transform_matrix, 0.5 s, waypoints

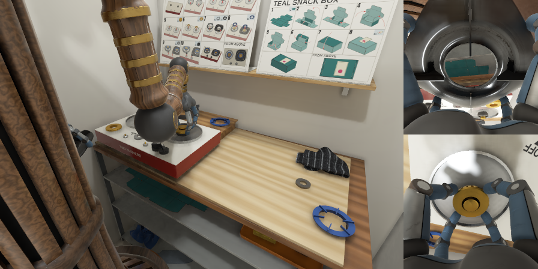R 493 -269 932, 0 0 -100, 79 61 0, 77, tips 0 -48 178, 49 -1 179, 0 48 179, -48 0 179. L 219 166 944, 14 -10 -98, -17 98 -12, 195, tips 0 126 167, 127 0 167, 0 -127 167, -127 0 167. Base. Camera -374 -473 1362, 88 11 -47, 12 -99 -1
right matrix: -0.614 0.789 0.003 0.493 0.789 0.614 0.004 -0.269 0.001 0.005 -1.000 0.932; gripper: 0.077; thumb: 0.000 -0.048 0.178; index: 0.049 -0.001 0.179; middle: 0.000 0.048 0.179; ring: -0.048 0.000 0.179
left matrix: -0.975 -0.170 0.141 0.219 -0.185 0.978 -0.101 0.166 -0.121 -0.125 -0.985 0.944; gripper: 0.195; thumb: 0.000 0.126 0.167; index: 0.127 0.000 0.167; middle: 0.000 -0.127 0.167; ring: -0.127 0.000 0.167
base: 0.000 0.000 0.000

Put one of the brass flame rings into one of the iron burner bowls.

right matrix: -0.614 0.789 0.002 0.493 0.789 0.614 0.005 -0.269 0.002 0.005 -1.000 0.931; gripper: 0.090; thumb: 0.000 -0.055 0.178; index: 0.055 0.000 0.179; middle: 0.001 0.055 0.179; ring: -0.056 0.000 0.179
left matrix: -0.975 -0.170 0.141 0.219 -0.185 0.978 -0.101 0.165 -0.121 -0.124 -0.985 0.945; thumb: -0.006 0.084 0.178; index: 0.060 -0.001 0.180; middle: 0.001 -0.061 0.180; ring: -0.064 0.000 0.179
base: 0.000 0.000 0.001
